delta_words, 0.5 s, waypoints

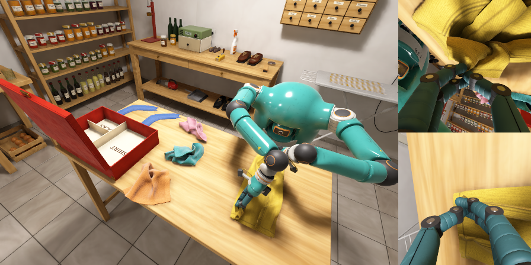R 193 661 382, -36 92 -15, 46 32 83, 0, tips 0 2 142, 12 -6 143, -12 6 147. L 357 629 614, -17 75 64, -81 27 -53, 0, tips 0 4 145, 12 -4 147, -12 3 144. Base. Camera 714, 3 63 78, 100 -5 0

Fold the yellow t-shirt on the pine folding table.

R left 15 up 2 away 9 tipnear 2 ccw 1 tipright 6 open 1t500517489i500488493m500480489 L left 33 up 8 away 17 tipaway 2 ccw 4 tipright 8t500476484i500522488m500514491
